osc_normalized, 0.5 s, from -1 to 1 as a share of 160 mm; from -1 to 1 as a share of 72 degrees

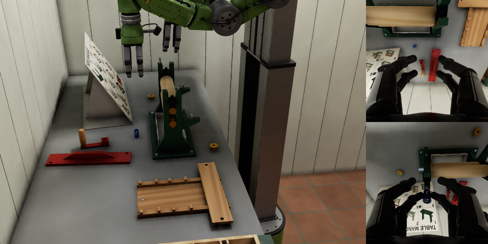R 264 -11 300, 13 -1 -99, 13 99 1, 43, tips 19 -29 147, 18 30 147, -18 15 147, -18 -15 147. L 422 181 297, 0 1 -100, 14 99 1, 42, tips 19 29 146, 18 -29 146, -18 -29 146, -18 29 147. Base. Camera 548 1369 763, -20 -85 -49, -97 24 -1

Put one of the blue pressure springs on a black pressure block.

[-0.010, 0.003, -0.303, 0.002, 0.019, 0.007, 0.32, 0.000, 0.000, 0.000, 0.000, 0.000, 0.000, 0.000, 0.000, 0.000, 0.000, 0.000, 0.000, 0.000, 0.000, 0.000, 0.000, 0.000, 0.000, 0.34, 0.000, 0.000, 0.000, 0.000, 0.000, 0.000, 0.000, 0.000, 0.000, 0.000, 0.000, 0.000, 0.000, 0.000, 0.000]
